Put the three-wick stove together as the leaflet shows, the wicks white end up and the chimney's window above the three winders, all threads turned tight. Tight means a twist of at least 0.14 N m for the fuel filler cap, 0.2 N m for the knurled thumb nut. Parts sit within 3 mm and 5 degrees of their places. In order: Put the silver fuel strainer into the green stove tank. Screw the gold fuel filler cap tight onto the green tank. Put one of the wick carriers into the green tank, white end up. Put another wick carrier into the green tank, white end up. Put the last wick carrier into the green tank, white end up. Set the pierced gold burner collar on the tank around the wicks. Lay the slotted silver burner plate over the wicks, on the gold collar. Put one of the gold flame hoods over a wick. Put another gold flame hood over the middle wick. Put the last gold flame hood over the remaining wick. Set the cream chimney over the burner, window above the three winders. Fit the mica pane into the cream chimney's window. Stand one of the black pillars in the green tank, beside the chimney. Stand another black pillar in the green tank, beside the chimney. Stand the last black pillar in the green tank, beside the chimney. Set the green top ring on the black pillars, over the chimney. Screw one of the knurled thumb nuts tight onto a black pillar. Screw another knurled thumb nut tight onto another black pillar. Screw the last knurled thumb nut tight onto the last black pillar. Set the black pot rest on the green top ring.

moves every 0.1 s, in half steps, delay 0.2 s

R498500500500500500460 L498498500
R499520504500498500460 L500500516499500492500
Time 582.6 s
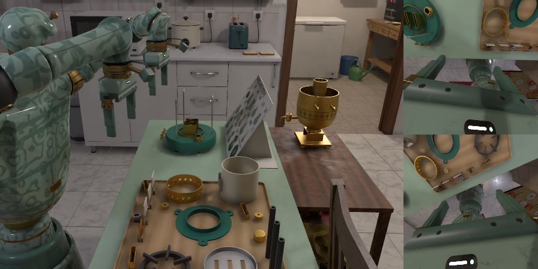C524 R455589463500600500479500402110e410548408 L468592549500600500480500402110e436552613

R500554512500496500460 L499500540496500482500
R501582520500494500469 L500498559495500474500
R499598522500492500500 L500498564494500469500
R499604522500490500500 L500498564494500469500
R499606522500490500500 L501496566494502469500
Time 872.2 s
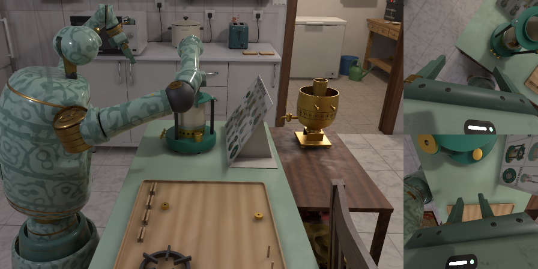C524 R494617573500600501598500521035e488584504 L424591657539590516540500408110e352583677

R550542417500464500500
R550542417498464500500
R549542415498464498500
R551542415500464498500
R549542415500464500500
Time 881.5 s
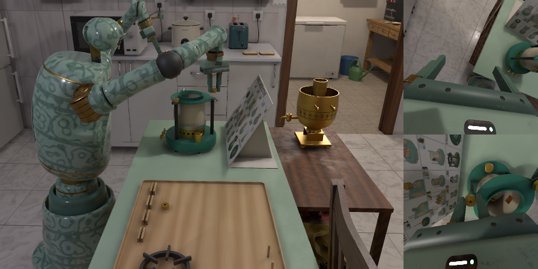C524 R515613614500600500408500461025e476571554 L449591709542591508520499402110e382583743

hold
hold
hold
R493502509
R488506520
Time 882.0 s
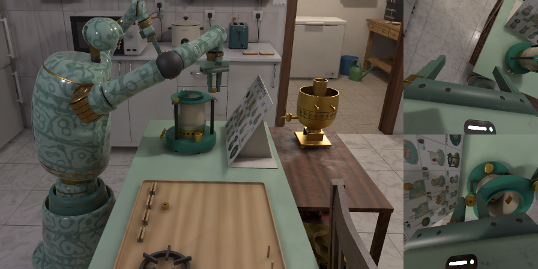C524 R515612614500600500408500461025e476571554 L449591708542591508520500402110e382583742

R490510515
R495514505
R500518498
R500518498
R498514500
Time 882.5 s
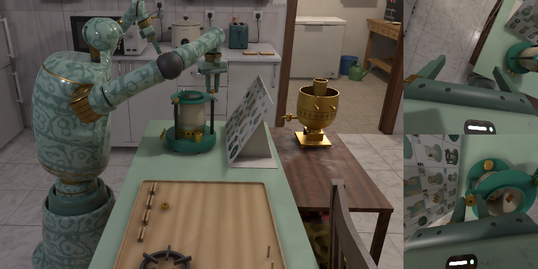C524 R514615616500600500408500461025e476573555 L449591708542590508520500402110e382583742

R498512498
hold
R498502498
hold
hold
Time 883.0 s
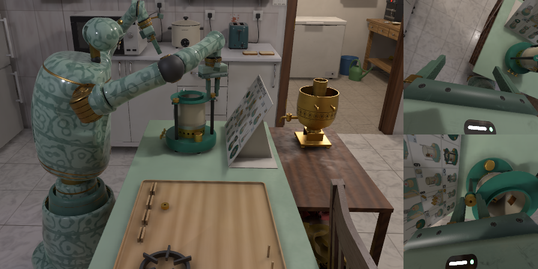C524 R514618616500600501408501461025e477575554 L449591708542591508520500402110e382583742

R498502498500544502500
R498502498500590502500
R498502498500606500500
R498502498500608500500
R498502498500608500500
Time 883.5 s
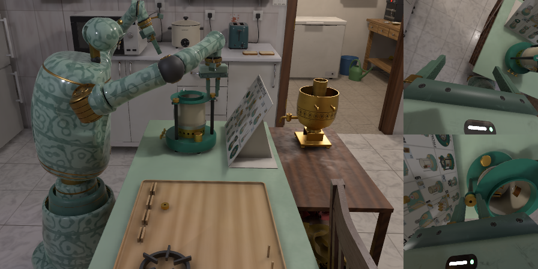C524 R514618616500600501400500492025e478575554 L449591708542591508520500402110e382583742

R498502498500606500500
R498502498500608502500
R496502499500608502500
R496502499500606500500e508518501
R496502499500606500500
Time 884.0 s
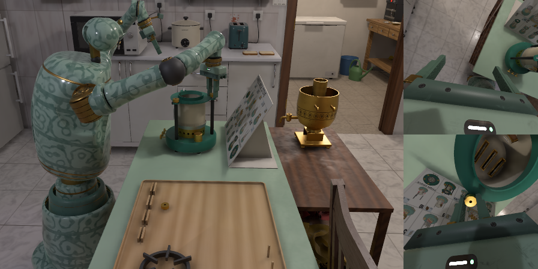C524 R514618616500600501432500574025e478577554 L449591708542591508520500402110e382583742

R496502499500608502500
R496502499500608502500
R496502501500606500500
R496502501500606500500
R496500501500608502500
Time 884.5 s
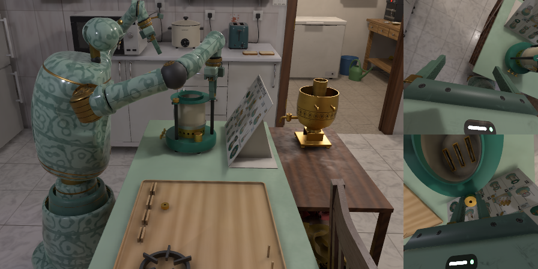C524 R514618616500600500536500593025e480580554 L449591708542591508520500402110e382583742

R496500501502608502500
R496500501502606500500
R496500501500608500500
R496500501500608500500e507522507
R496500501500608500500e504516503
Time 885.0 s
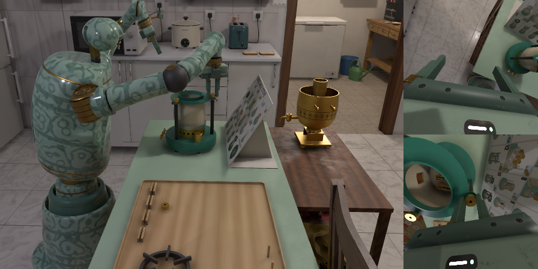C524 R514618616500600501598500521025e481584554 L449591708542591508520500402110e382583742

R498500500500606500500
R498500500500606502500
R498500500502606500500
R498500500502598500500e507526507
R498500500502562502500
